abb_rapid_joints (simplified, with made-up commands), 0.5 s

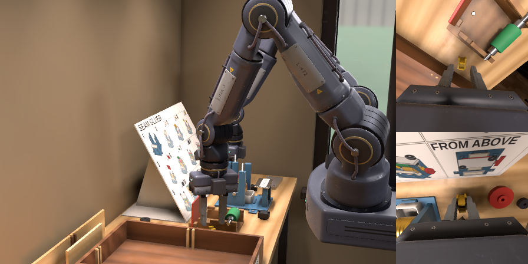R joints 3 43 -9 107 -29 29 15, 442 -259 32, 1 0 -100, 2 -100 0, 20. L joints -9 38 -9 119 -33 28 -25, 394 184 64, 0 0 -100, -84 -55 0, 36. Torso joints 531. Base. Camera 104 1397 552, 26 -94 -21, -96 -27 2
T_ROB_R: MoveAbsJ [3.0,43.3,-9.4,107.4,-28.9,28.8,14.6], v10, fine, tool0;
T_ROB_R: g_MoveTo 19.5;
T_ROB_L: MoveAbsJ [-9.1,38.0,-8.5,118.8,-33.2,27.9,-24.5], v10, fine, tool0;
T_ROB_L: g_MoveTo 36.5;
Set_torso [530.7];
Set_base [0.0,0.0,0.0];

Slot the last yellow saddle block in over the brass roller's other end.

T_ROB_R: MoveAbsJ [-1.3,29.0,-6.5,109.0,-25.3,43.1,13.4], v200, fine, tool0;
T_ROB_R: g_MoveTo 0.0;
Set_base [-0.2,-0.1,0.0];
